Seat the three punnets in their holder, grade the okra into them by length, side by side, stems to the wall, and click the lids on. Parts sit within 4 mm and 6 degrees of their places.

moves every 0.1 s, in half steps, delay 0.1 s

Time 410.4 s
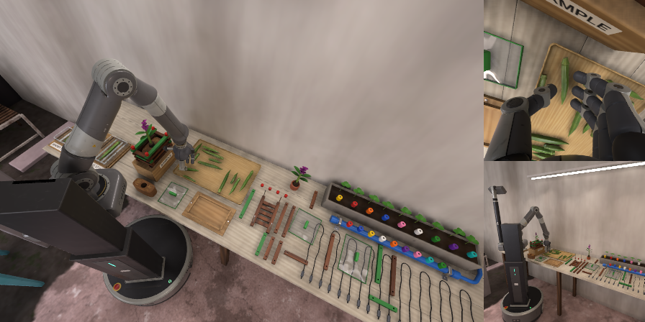C554 R437766431500600500509500600028t500474676i530524678m500525678r470524678e409607401

R500512502
R500526500
R502538500
R502544500
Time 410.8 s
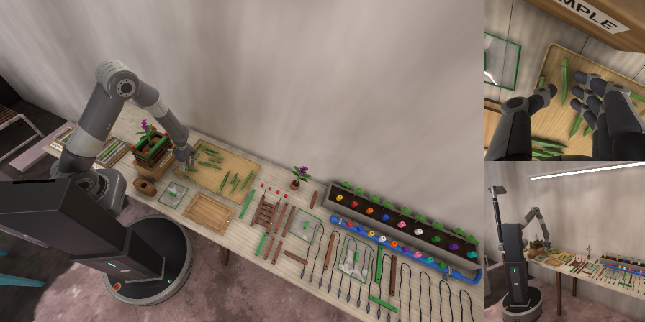C554 R437770432500600500509500600028t500474676i530524678m500525678r470524678e410609403

R500536500
R500522500
R500510500
hold
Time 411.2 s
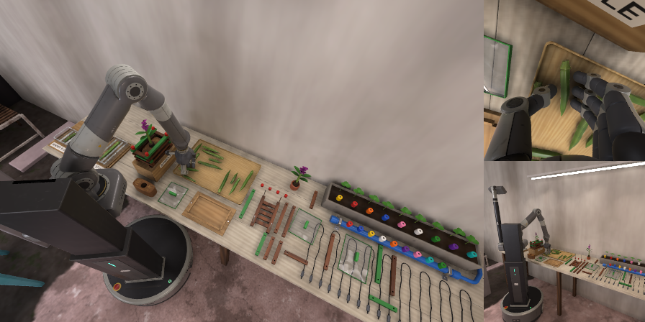C554 R438777432500600500509500600027t500474676i530524678m500525678r470524678e414615406

Rt500505500i500495500m500495500r500495500
hold
Rt500506500i500495500m500495500r500495500
Rt500506500i500495500m500495500r500495500
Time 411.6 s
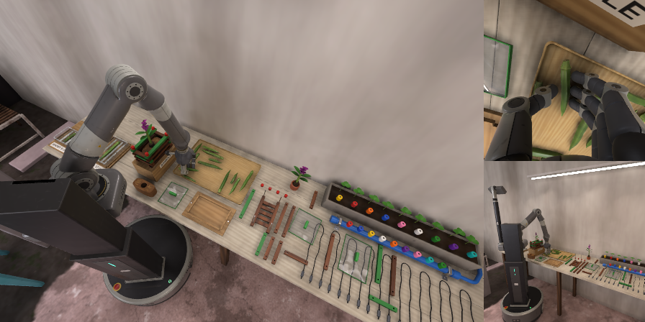C554 R438777431500600500509500600021t500477676i530520678m500521678r470520678e414615407

Rt500506500i500495500m500495500r500495500
Rt500506500i500495500m500495500r500495500
Rt500503500i500495500m500495500r500495500
Rt500503499i500499500m500499500r500499500
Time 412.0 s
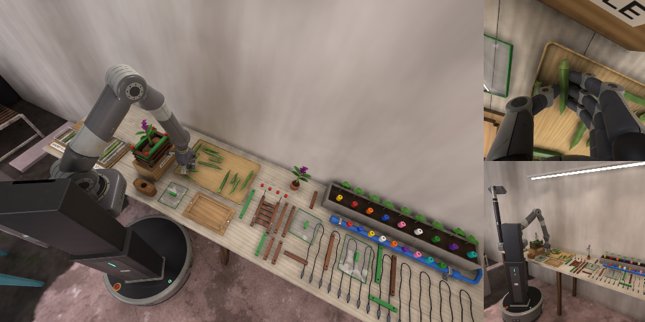C554 R438777431500600499509501600012t500480677i530515679m500515679r470515679e413615407

Rt500506498i500499499m500499499r500499499
Rt500508496i500498498m500498498r500498498
Rt500508497
Ri500497499m500496499r500497499
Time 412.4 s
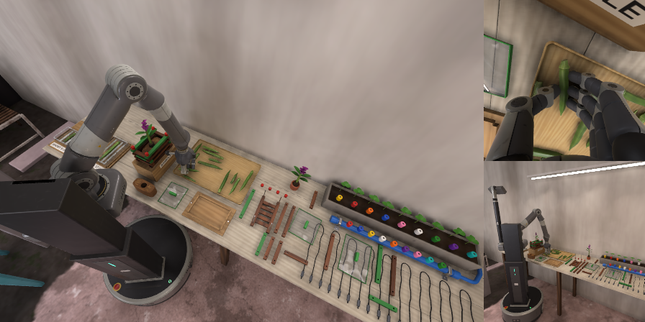C554 R438777431500600500509500600011t500481676i530516678m500516678r470516678e414615407

Ri500496499r500496499
hold
hold
R498484500
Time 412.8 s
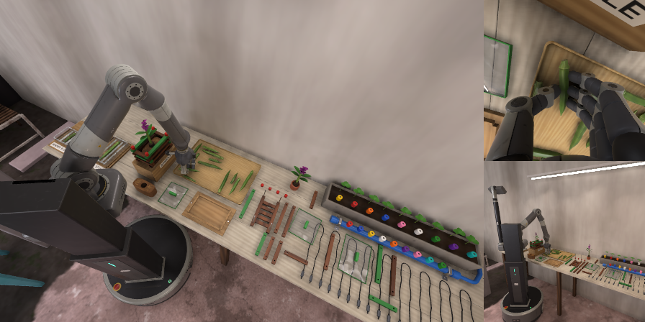C554 R438777432500600500509500600011t500481676i530515678m500515678r470515678e414615407

R500460502
R502430510
R506410524
R514406552
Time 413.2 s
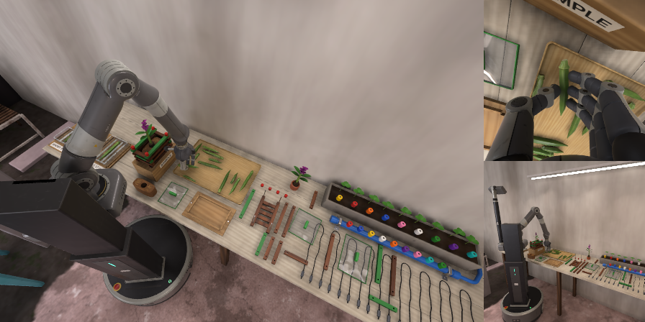C554 R438763434501600500509500600011t500481676i530515678m500515678r470515678e407606401

R522412580
R524420598
R522424602500502502500
R514426604500506502500
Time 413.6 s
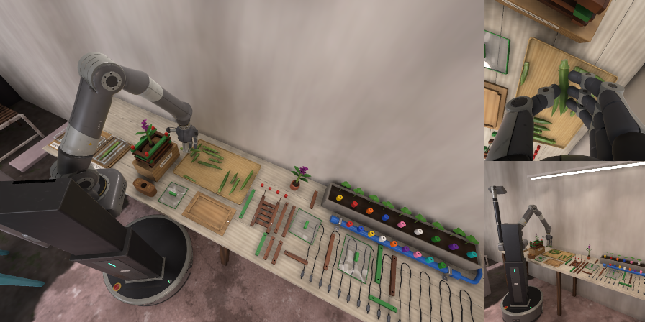C554 R442746451500600500509500600011t500481676i530515678m500515678r470515678e402603400

R506428606500508500500
R494430606500512500500
R480432604500516500500
R460438600500522498500
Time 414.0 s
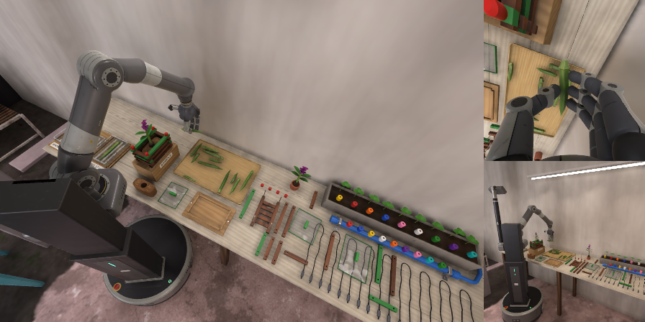C554 R442730474500600500517500599011t500481676i530515678m500515678r470515678e398604406

R438448594500530498500
R412462578500536500500
R394478560502542500500
R382494538502544500500
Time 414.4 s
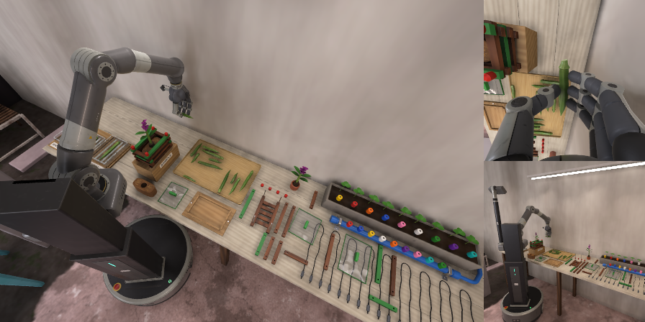C554 R426720493500600499541501591011t500481676i530515678m500515678r470515678e389606414

R374506522500544500500
R374518508500544500500
R374526496500544500500
R378530488500542500500
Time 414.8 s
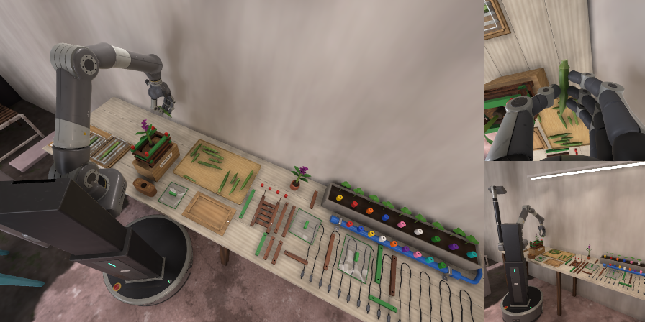C554 R398722497500600500569500572011t500481676i530515678m500515678r470515678e375604416

R378532484502540502500
R380536478500540500500
R380538474500540500500e446496496
R380540472500540500500e448498496
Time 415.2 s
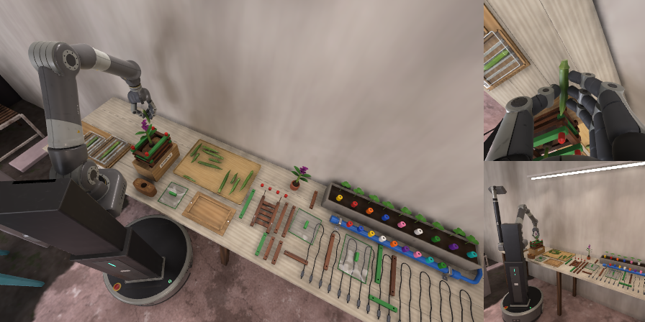C554 R371730493500600500588500547011t500481676i530515678m500515678r470515678e361602415

R384540470500538500500
R384542470500538502500
R382542470500538502500
R382542470500538500500
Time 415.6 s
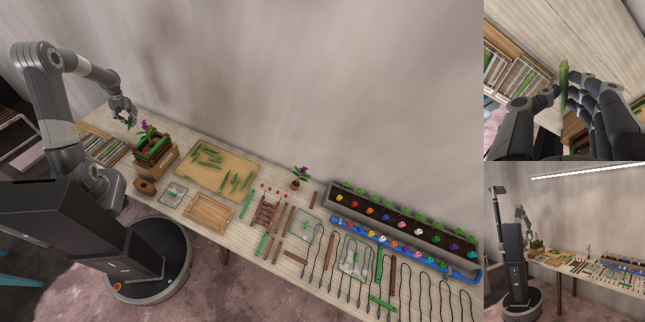C554 R345739486500600500598500519011t500481676i530515678m500515678r470515678e348602414

R384544468500538500500
R384542468500538500500
R384542468500538500500
R382542470502538500500
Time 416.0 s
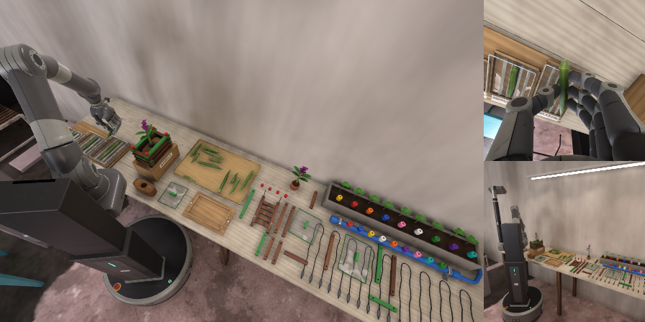C554 R316750478501600499599499486011t500481676i530515678m500515678r470515678e328608413

R384542470502538502500
R386542470500536502500
R396542472500534500500
R428546480500524500500
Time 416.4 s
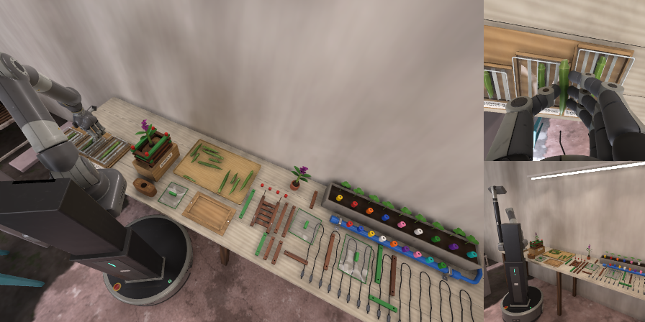C554 R291760471501600500591499459011t500481676i530515678m500515678r470515678e310616409

R462548490502512502500
R488540498
R498528500
R500514498500500500500
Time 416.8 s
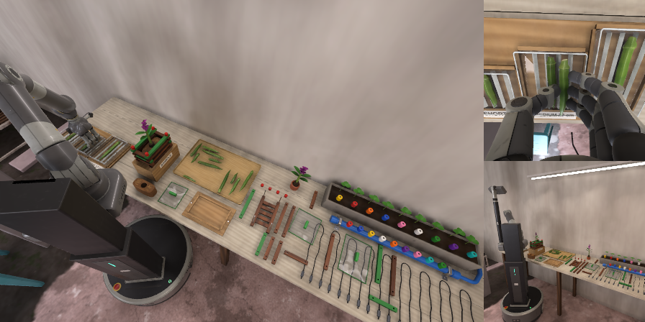C554 R286768469500600500589500454011t500481676i530515678m500515678r470515678e305621410

hold
R502500500
hold
hold
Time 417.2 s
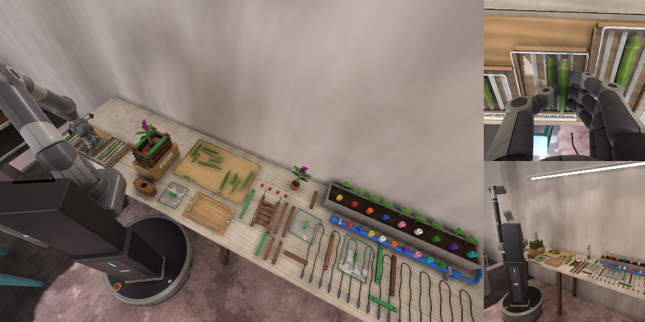C554 R286769469500600500589500454011t500481676i530515678m500515678r470515678e305622411

R504500500500498500500
R506500500t500505499i500498499m500497499r500497499
R504500500500498500500t500502500i500499500m500499500r500499500
Rt500499500i500501500m500501500r500501500
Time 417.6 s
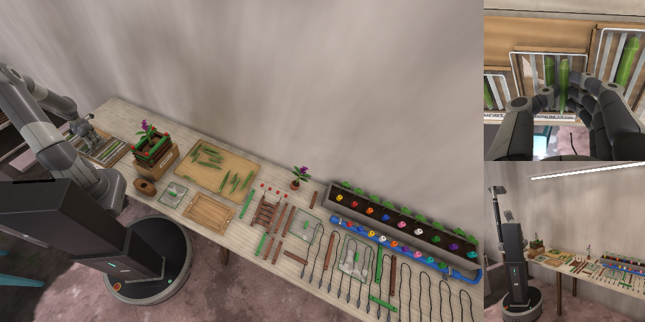C554 R287769469500600500589500455012t500481676i530515678m500515678r470515678e305622411

Rt500498500i500502500m500502500r500502500
Rt500497500i500504500m500504500r500504500
Rt500496500i500505500m500505500r500505500
Rt500497499i500505500m500505500r500505500
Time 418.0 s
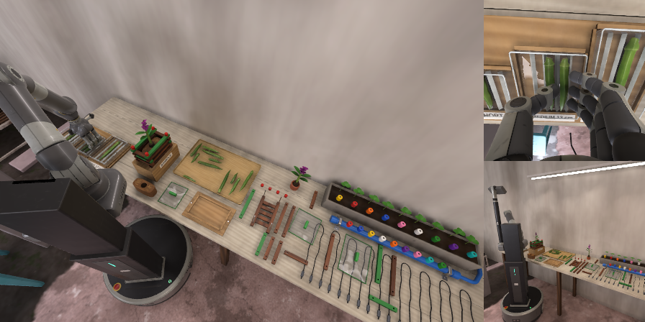C554 R287769469500600500589500455018t500478677i530519678m500519678r470519678e305622411

hold
hold
Rt500499500
R500496500
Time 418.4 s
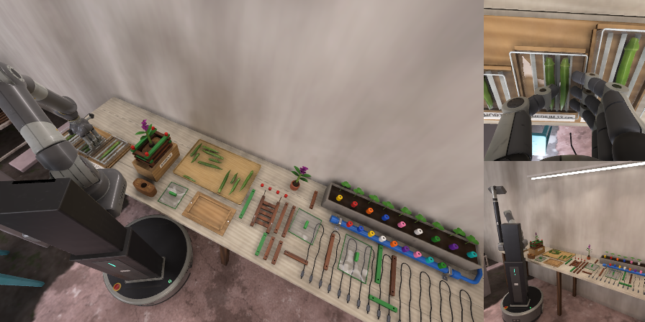C554 R286769469500600500589500455022t500476676i530522678m500522678r470522678e305622411

R500482500
R506466502t500497500i500503500m500503500r500503500
R530460510500492500500
R560462522500484500500
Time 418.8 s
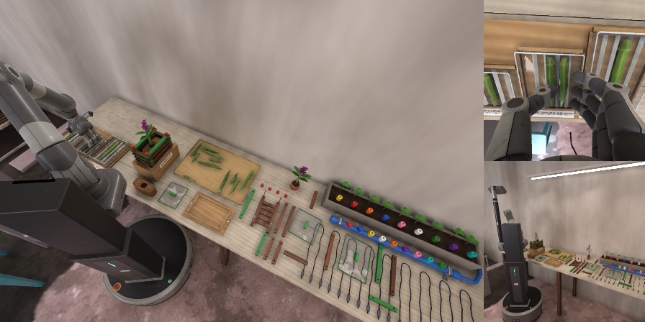C554 R289763470500600500591500458027t500474676i530524678m500524678r470524678e308618410

R590472534498478500500e568474526
R608482540498474500500e576482536
R616488542500472500500
R616488542500472500500
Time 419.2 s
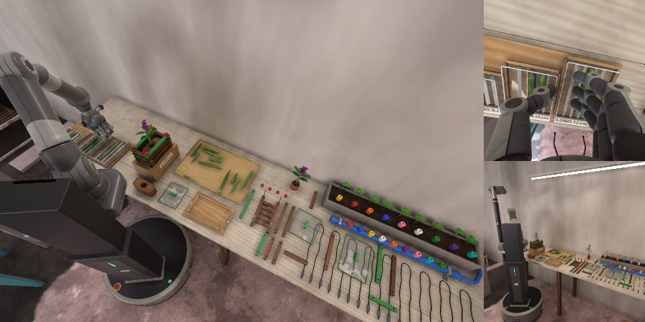C554 R308759478500600500596500473029t500473676i530525678m500525678r470525678e319614415

R614488542500472500500
R616488540500472500500
R618488538500472500500
R618488534500472500500
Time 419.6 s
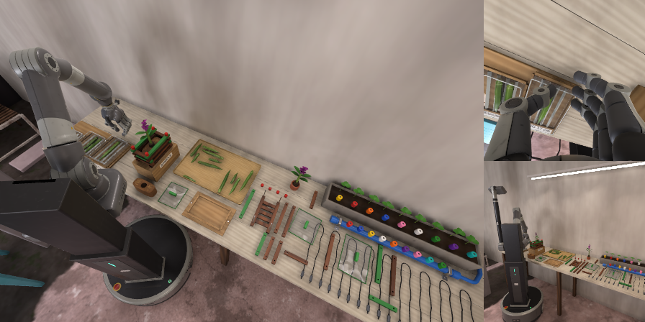C554 R334756487500600500600500495029t500473676i530525678m500525678r470525678e335612421

R618490530500470500500
R620492526500470500500
R620492522500470500500
R622492518500468500500
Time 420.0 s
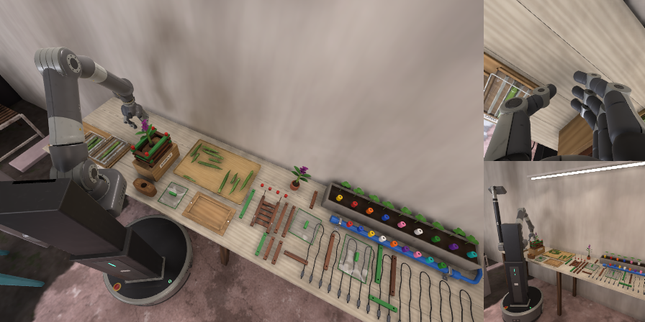C554 R364754494500600500598500521029t500473676i530525678m500525678r470525678e356613427

R622494510500468500500
R624496504500468498500
R622496498500468500500e580506496
R620496490500468500500e582506492
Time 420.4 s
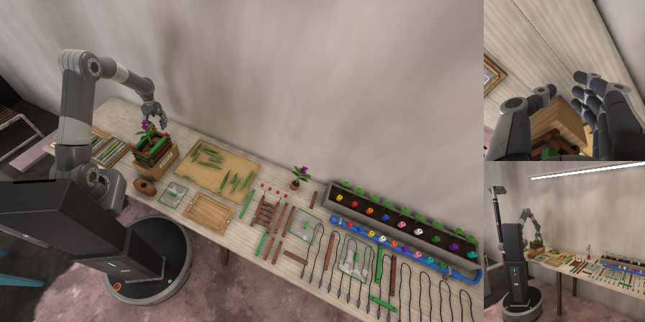C554 R388753496500600500591500542029t500473676i530525678m500525678r470525678e368615428

R624498482502468500500
R620502472500468500500
R616504462500468500500
R612504456500468500500
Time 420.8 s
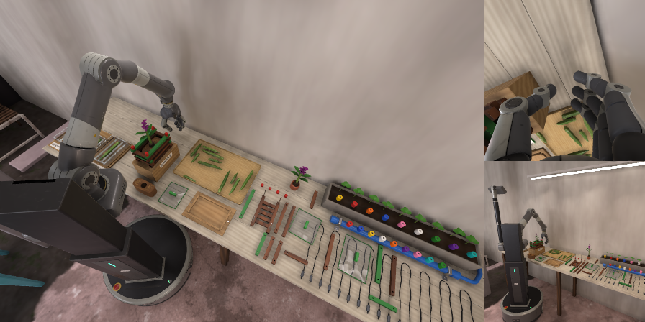C554 R418753490499600500576501565029t500473676i530525678m500525678r470525678e390616424

R610506444500468498500
R604508436500470500500
R598510428500472500500
R594512420500472500500
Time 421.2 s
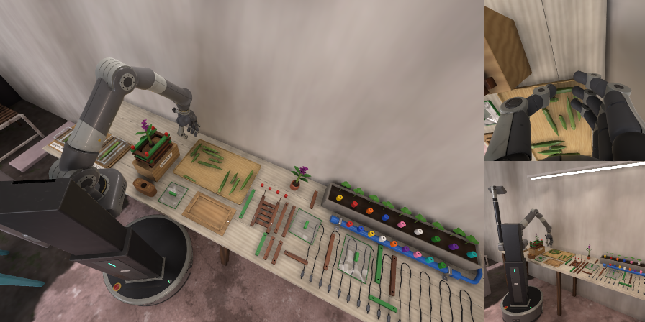C554 R439754479500600500561501579029t500473676i530525678m500525678r470525678e401617419

R584514414500474500500
R578514408500476498500
R572516402500476498500
R566518402500478500500
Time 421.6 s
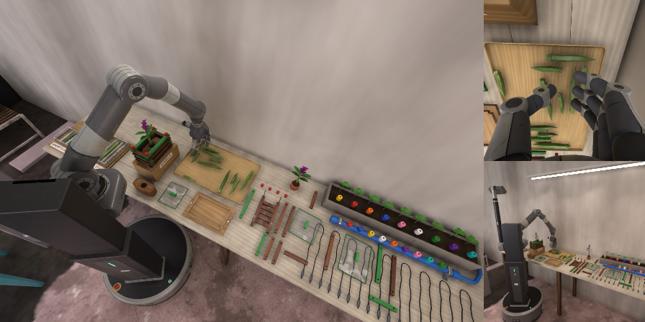C554 R459758457500600500541500591029t500473676i530525678m500525678r470525678e416616406

R556520408500482500500
R542524422500486500500
R524528454500492500500
R510530482
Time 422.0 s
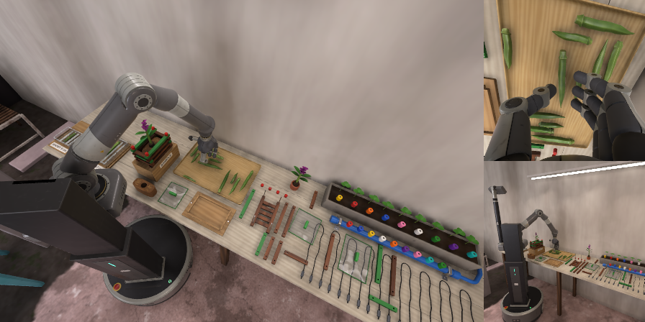C554 R469763440500600501531500595029t500473676i530525678m500525678r470525678e424618397

R500520496
R498506500
hold
hold
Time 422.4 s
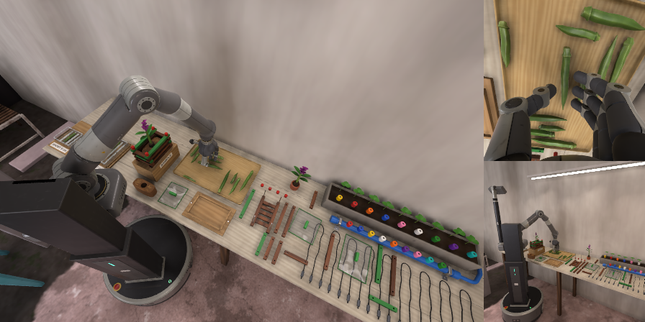C554 R469766440500600500531500595029t500473676i530525678m500525678r470525678e425619398

R500512500
R498526500
R496538500
R498542500
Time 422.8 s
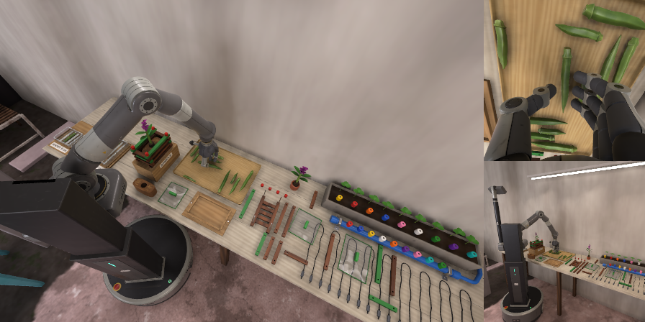C554 R469770440500600500531500595029t500473676i530525678m500525678r470525678e426621399

R500534500
R500522500
hold
hold
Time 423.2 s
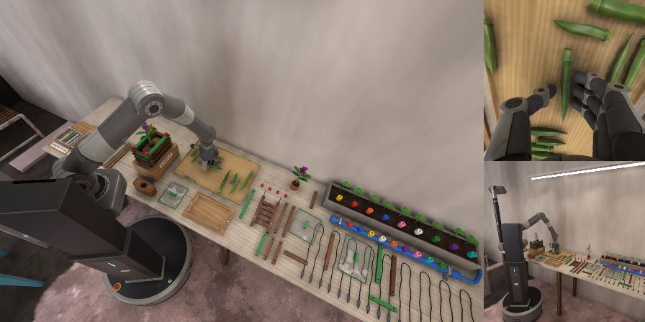C554 R469777440500600500531500595029t500473676i530525678m500525678r470525678e428626401

R500500500
Rt500504500i500496500m500495500r500495500
Rt500505500i500495500m500494500
Rt500505500i500495500m500494500r500495500
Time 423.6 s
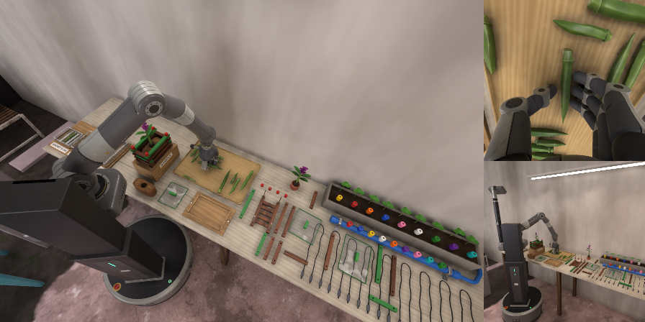C554 R469777440500600500531500595023t500475676i530522678m500521678r470522678e428626401

Rt500505500i500495500m500494500r500495500
Rt500505500i500495500m500494500r500495500
Rt500505500i500495500m500494500r500495500
Rt500499500i500495500m500499499r500494500
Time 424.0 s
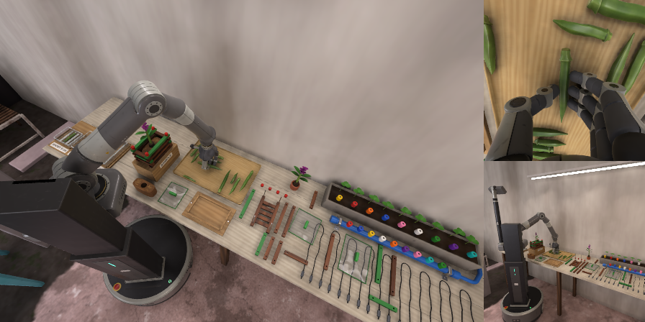C554 R469777440500600500531500595014t500479676i530517678m500517679r470517678e428626401

Rt500502500i500499500m500497499r500499500
Rt500505498i500499499m500496499r500499499
Rt500508497i500498499m500496499r500499499
Rr500498499
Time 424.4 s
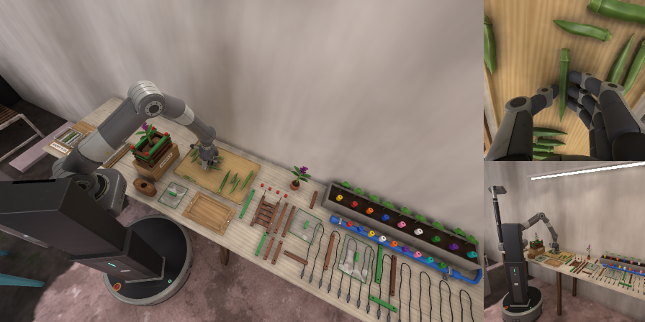C554 R469777440500600500531500595013t500479676i530516678m500516679r470516678e428626401

Ri500497499r500497499
Rt500507498
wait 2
R500480500
R498458502
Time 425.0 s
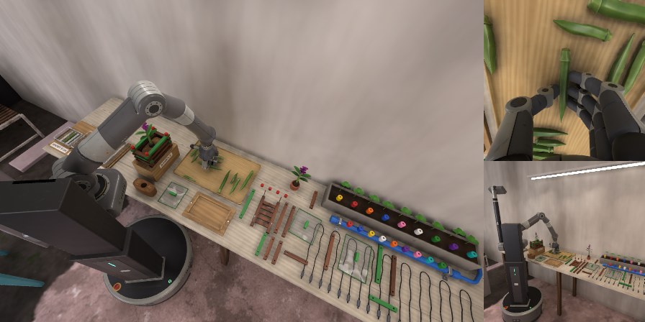C554 R469777440500600500531500595012t500480676i530516678m500516679r470516678e428626401

R492432510500504500500e476458482
R482416524500508500500
R462416550500514500500
R444428576498520500500
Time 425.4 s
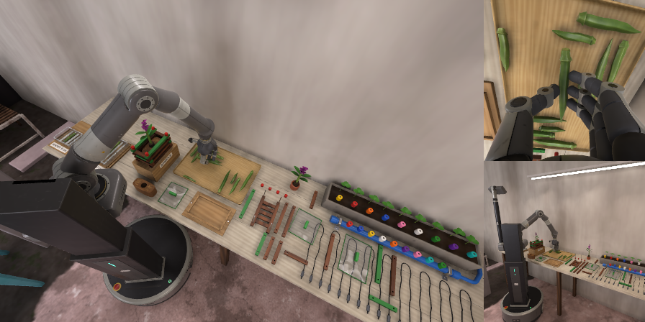C554 R467763442500600501534499594012t500480676i530516678m500516679r470516678e423617398

R434438590498524502500
R432444594500526502500
R432446590500528500500
R428446590500528500500
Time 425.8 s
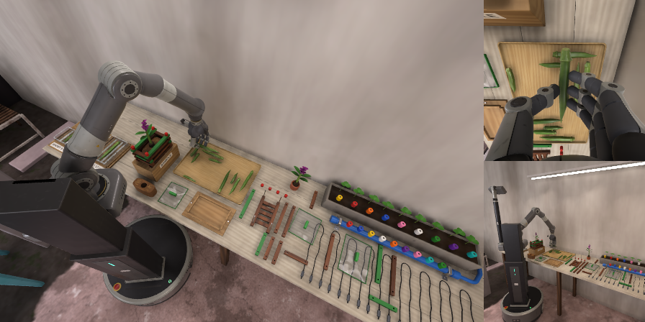C554 R451747463500600500552500585012t500480676i530516678m500516679r470516678e406610407

R422448588500528500500
R418452584500530500500
R412454580500532500500
R408456576500532500500
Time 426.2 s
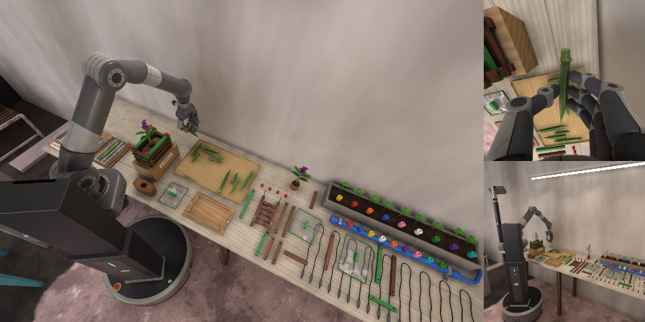C554 R436737480500600500568500573012t500480676i530516678m500516679r470516678e396608412

R402462570500534500500
R396468562500536500500
R388476550500538500500e446496514
R382484540500540500500
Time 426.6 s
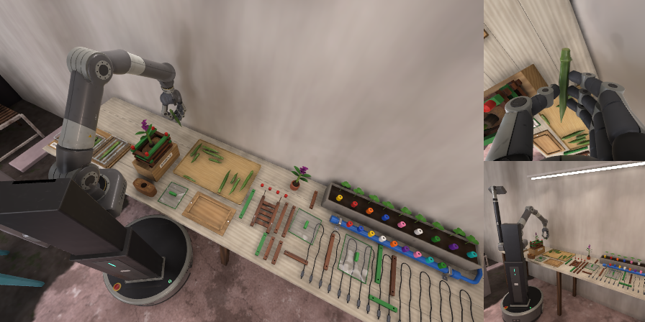C554 R414728495500600500585500552012t500480676i530516678m500516679r470516678e383607417

R378494524502540502500
R376504510502540502500
R376516492500540500500
R378524478500540500500
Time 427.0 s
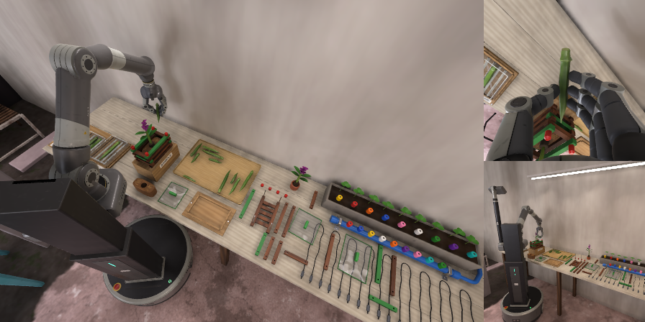C554 R387727501500600500597500524012t500480676i530516678m500516679r470516678e370606418

R384534464500536500500
R392540454500534500500
R396546446500532502500
R402550438500530502500
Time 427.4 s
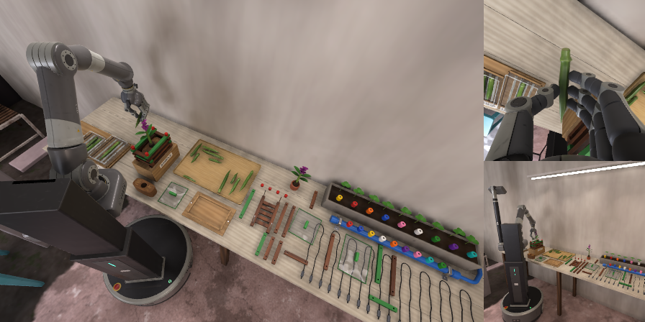C554 R361734493500600500600500496012t500480676i530516678m500516679r470516678e356603416

R406554432500528500500
R410554428500526500500
R416556424500524500500
R422558422500522500500
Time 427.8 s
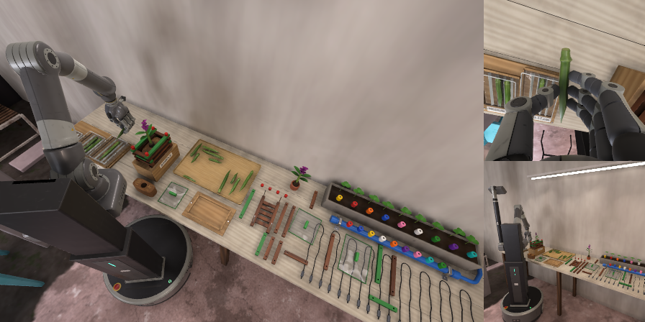C554 R340746478500600500597500474012t500480676i530516678m500516679r470516678e344602413

R426558422500522500500e454510496
R432556428500520502500
R452556450500512502500
R476554474500506500500
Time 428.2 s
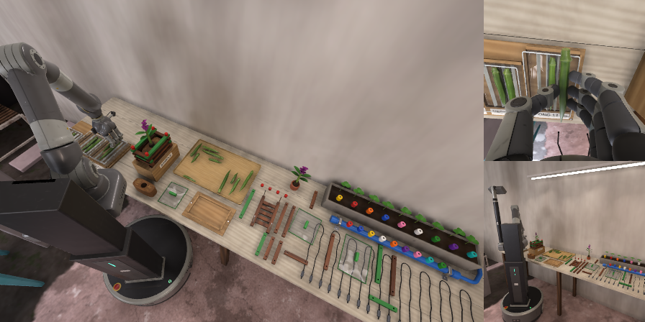C554 R324759461500600500591500458012t500480676i530516678m500516679r470516678e333604412

R492542490
R498528498
R500514500
hold
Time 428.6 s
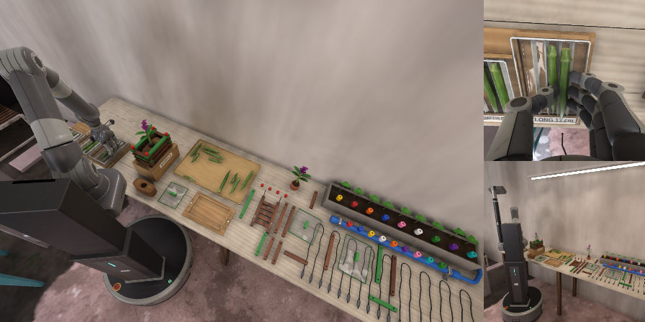C554 R320769458500600500590500456012t500480676i530516678m500516679r470516678e329610416

hold
hold
R504498500
R506498502t500505499m500497499
Rt500502500i500499500m500499500r500499500
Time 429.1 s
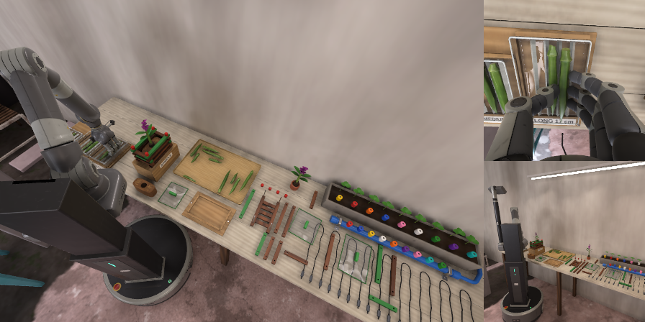C554 R321769458500600500590500456012t500480676i530516678m500516679r470516678e329610416

Rt500499500i500501500m500501500r500501500
Rt500498500i500502500m500502500r500502500
Rt500497500i500504500m500504500r500504500
Rt500496500i500505500m500504500r500505500
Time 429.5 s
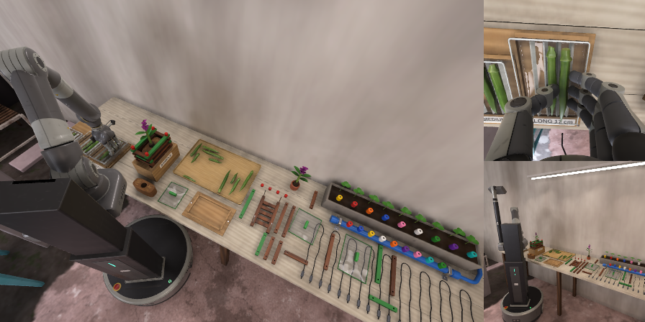C554 R321769458500600500590500456015t500479677i530517678m500517679r470517679e329610416

Ri500505500m500506500r500505500
Rt500498499m500504499
hold
hold
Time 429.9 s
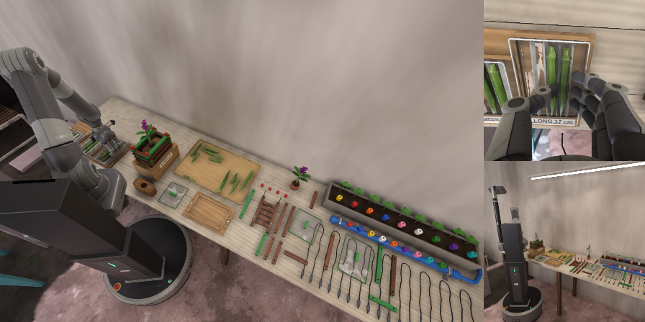C554 R321769458500600500590500456024t500475676i530522678m500523679r470522679e329610416

R500496500
R500482500
R504464504t500496500i500504499m500503500r500504499
R516454528
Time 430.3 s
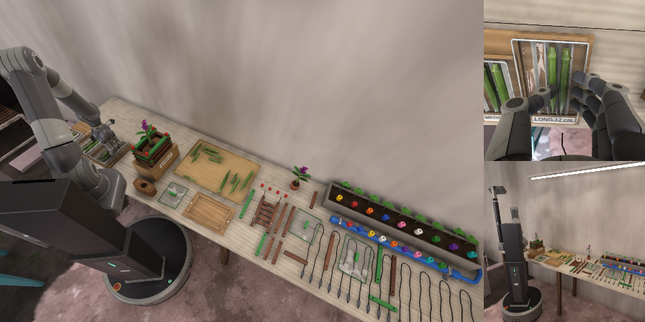C554 R321765458500600500590500456027t500474676i530524678m500524678r470524678e330607414

R532452556t500497500i500503500
R552456580r500501500
R566462590
R578464590
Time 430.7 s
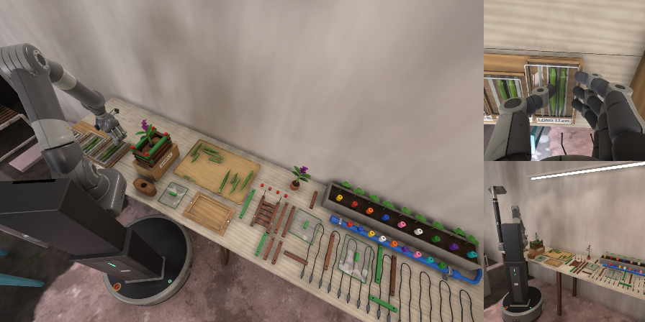C554 R332755474500600500590500456032t500471676i530527678m500526678r470526678e337606415

R588466584
R598470572500502500500e556510526
R606472560
R614476546
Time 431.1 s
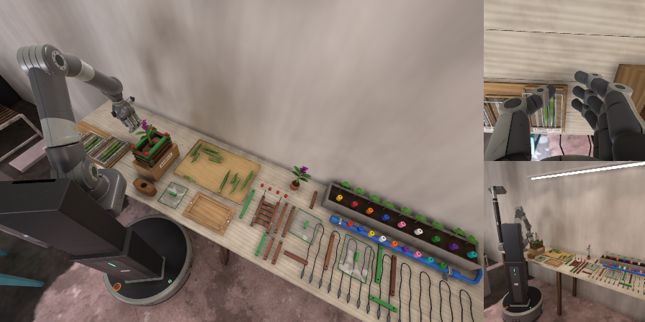C554 R353748491500600500589500455032t500471676i530527678m500526678r470526678e348609421

R618482532
R620488516
R624490504500502500500
R624494490
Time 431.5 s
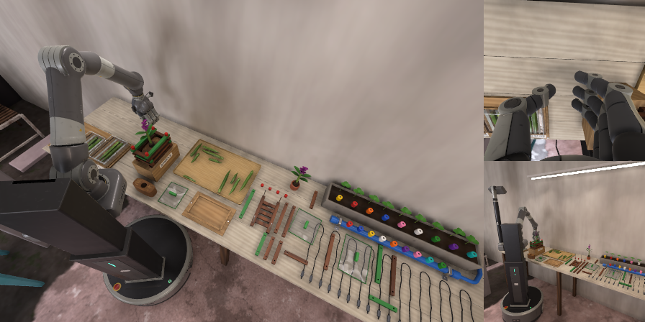C554 R376745496500600500589500455032t500471676i530527678m500526678r470526678e358610424

R622498480
R622502472
R622504464
R618506458500502500500e564502488
